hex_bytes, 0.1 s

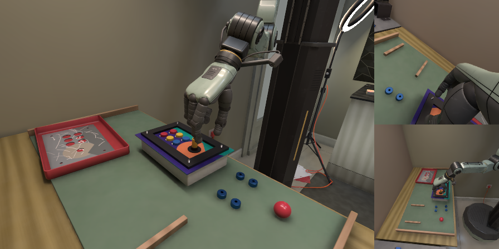R 57 226 453, 0 100 0, -76 0 -65, 27, tips 19 24 148, 20 89 150, 8 52 89, -13 48 79. Base. Camera 1166, 1 41 91, 100 -3 0

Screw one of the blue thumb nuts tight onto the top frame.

94483482B800800800C29800800800800800800800800800800800800800800800
